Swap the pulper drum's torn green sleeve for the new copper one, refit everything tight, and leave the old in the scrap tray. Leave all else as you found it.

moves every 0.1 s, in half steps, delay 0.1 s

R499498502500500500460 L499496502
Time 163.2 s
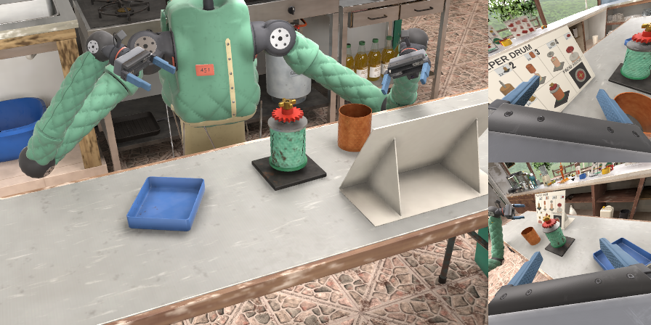C531 R435659634583534455451504413110e315740670 L608676639465530411422543545110e634757766

R516498499503500506500
R542500493508498515500
R567500488510498523500e566448408
R579502487512498529500e589444395 L499498502
R587502489513496532500e601434395
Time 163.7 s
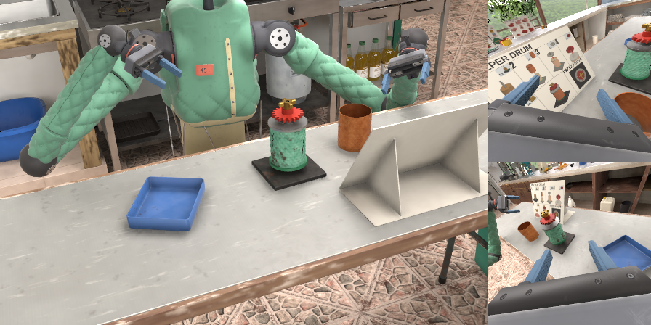C531 R445659632579546458451504413070e321732660 L609676639465530411422543545110e634757766

R585500488515496532500
R588500487515496535500
R589500486515498535500
R589500486514498534500
R588500487515496532500
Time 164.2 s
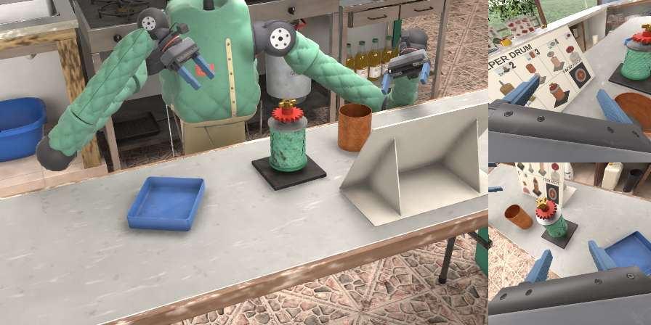C531 R469660627561573469453501412070e347712635 L609676639465530411422543545110e634757766

R587500489515496532500e583408453 L496496503
R588500487516496533500e560376464
R586498486514498534500e548352473
R586500486515496532500e554348483
R588500487515496532500e564348491
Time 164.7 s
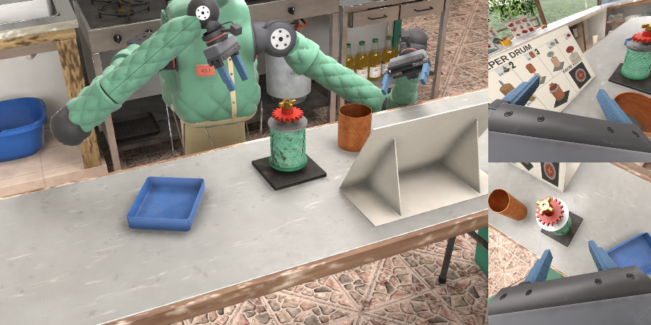C531 R492662623537591482456500410070e367684623 L608676639465530411422543545110e634757766

R584500486515498532500e575354499
R583500487515498532500e589360506
R582502486514496530500e598382511
R574504489513496527500e599404514
R554510492509498521500e581430513
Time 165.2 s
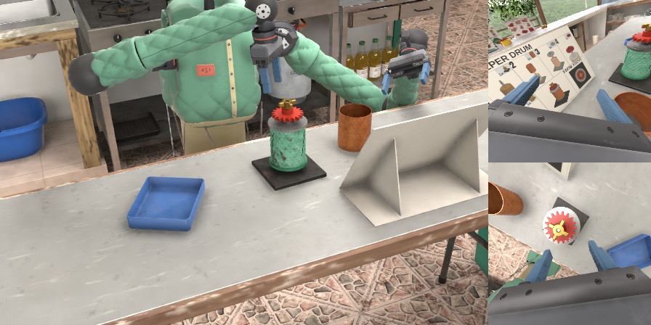C531 R515663619508600496459499409070e387646623 L609676639465530411422543545110e634757766

R534508495507500513500e557454512
R511502497503500504500e527482505
R500498500
hold
hold
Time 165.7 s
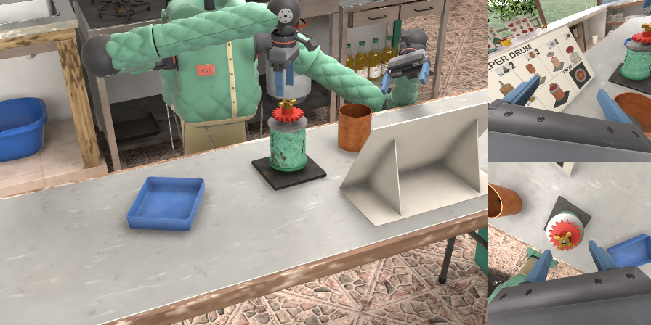C531 R521664617500600500459500409070e397634626 L608676639465530411422543545110e634757766

hold
hold
R496496503
hold
hold
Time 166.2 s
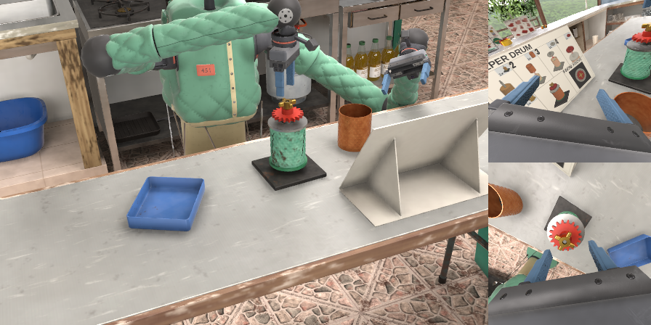C531 R521664618500600500459500409070e397635626 L609676639465530411422543545110e634757766

R496496503
hold
R498498504500500500478
R501516507500498500500
R504536514
R504546514500498500500
R503544511
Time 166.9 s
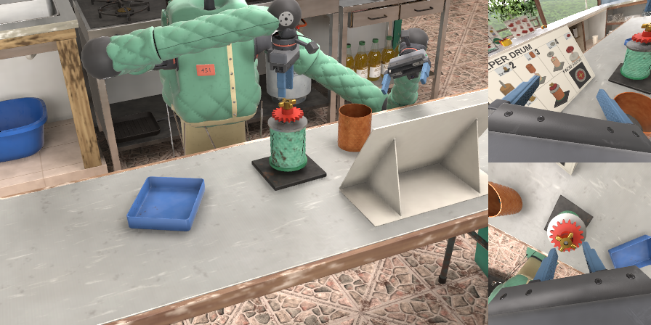C531 R522668619500600500460500408048e397636625 L608676639465530411422543545110e634757766

R501538507
R500530504
R498516504
hold
R497498501
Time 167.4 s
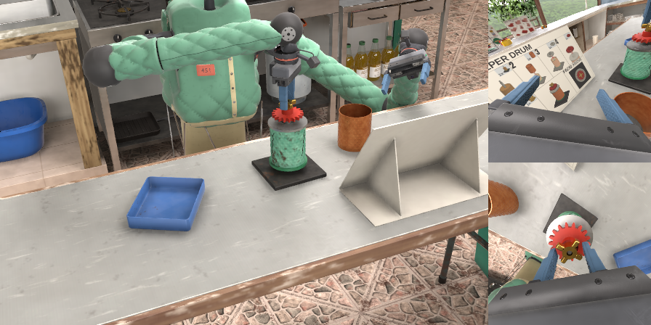C531 R523678620500600500460500408048e398641624 L608676639465530411422543545110e634757766

R497498501500500500460
R497498501500500500460
R497498501500500500460
R497496501500500500460
R496496503500500500490
R496496503500500500490
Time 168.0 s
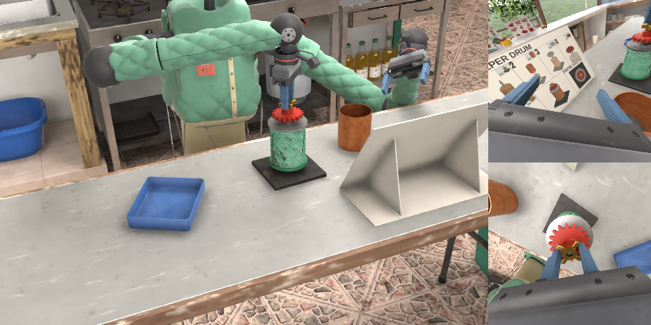C531 R523678620500600500461500408034e398641624 L609676639465530411422543545110e634757766

R496496503500500500490
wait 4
R497496501500490500500
R497496501500476500500
R497496501500452500500
R496496503500432500500
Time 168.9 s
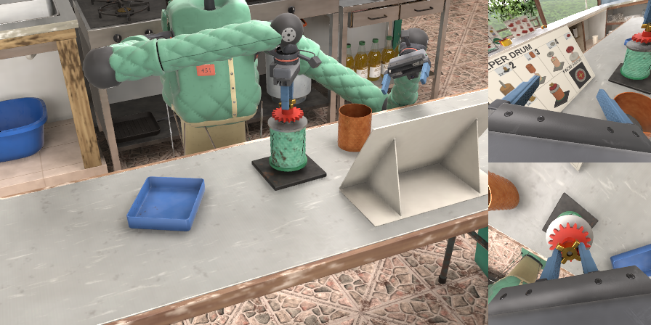C531 R523678620500600500468500405033e398642623 L608676639465530411422543545110e634757766

R496496503500410500500
R496496503500404500528
R496496503500434500500
R496496503500474500500
hold
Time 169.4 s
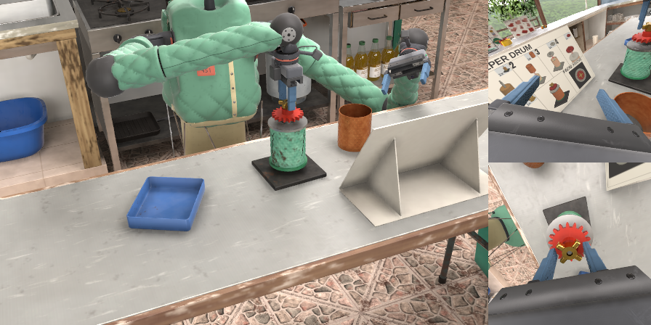C531 R522678620500600500535500406060e399648622 L608676639465530411422543545110e634757766

R498498504
R495496509e504500500
R495494518e504500500
R506492519500504500500e513498500
R522496518500510500500
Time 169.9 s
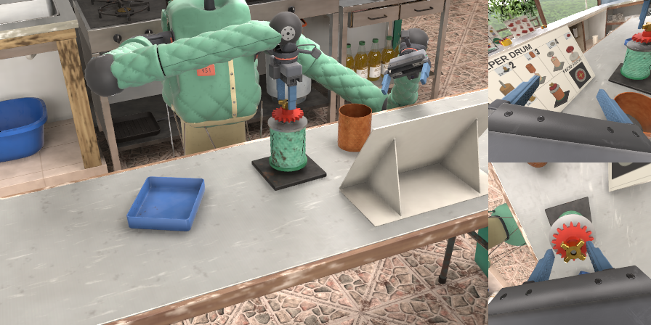C531 R522677622500600500535500406061e398647622 L608676639465530411422543545110e634757766

R531496532500518500500
R528498546500522500500
R508498554500522500500
R487496554501522498500
R466496543501522498500
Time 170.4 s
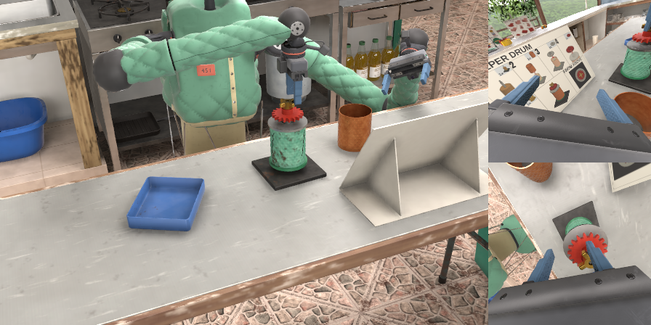C531 R528677630499600500521500402062e404644623 L609677639465530411422543545110e634757766

R455496526500524500500
R451496504500524500500
R455496487500522500500
R462498469500522500500
R478498457500522500500
